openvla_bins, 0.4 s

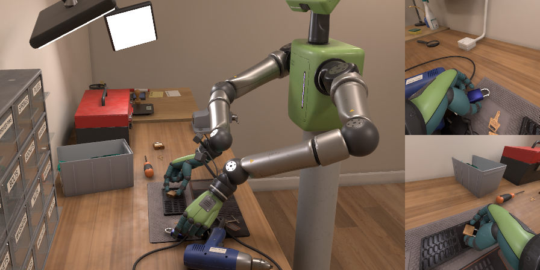R -93 176 1514, -30 94 -13, -82 -19 54, 19, tips 16 23 124, 16 70 126, 7 45 63, -10 43 56, -22 41 51. L -60 261 1290, -49 71 50, 43 -31 85, 24, tips 15 -20 124, 15 -74 125, 6 -43 73, -10 -40 65, -21 -39 59. Camera 706, 0 -94 -34

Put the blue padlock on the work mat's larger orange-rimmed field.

133 89 139 124 112 126 73 128 125 128 128 130 128 128 127 133 128 128 131 128 128 133 128 131 129 128 128 128 45 128 123 128 128 132 128 128 128 128 129 128 128 129 128 128
